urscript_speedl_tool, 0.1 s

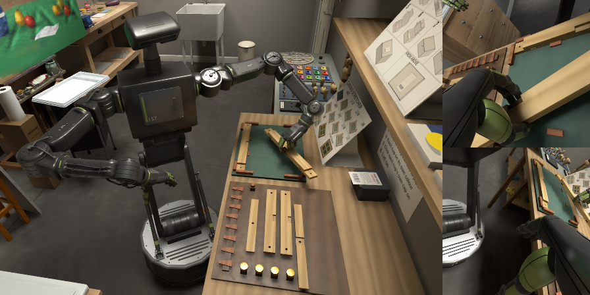R -256 771 733, 1 100 0, 51 0 86, 96, tips 15 -12 123, 21 106 124, 4 106 125, -13 107 122, -28 104 102. L 289 833 1053, -1 100 -3, 93 2 38, 35, tips 15 -21 124, 24 -71 125, 7 -71 126, -10 -43 56, -22 -42 51. Base. Camera 926, -2 61 79, 100 3 0

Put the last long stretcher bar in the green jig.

speedl(in_tool([0.000, 0.000, 0.000, 0.00, 0.00, 0.00]), a=5) # right
rq_move(0) # right
set_thumb([0.000, 0.000, 0.000]) # right
set_index([0.000, 0.000, 0.000]) # right
set_middle([0.000, 0.000, 0.000]) # right
set_ring([0.000, 0.000, 0.000]) # right
set_little([0.000, 0.000, 0.000]) # right
speedl(in_tool([0.141, 0.157, -0.005, -0.03, 0.02, 0.99]), a=5) # left
rq_move(202) # left
set_thumb([0.000, 0.000, 0.000]) # left
set_index([0.000, 0.000, 0.000]) # left
set_middle([0.000, 0.000, 0.000]) # left
set_ring([0.000, 0.000, 0.000]) # left
set_little([0.000, 0.000, 0.000]) # left
set_base([0.000, 0.000, 0.00])
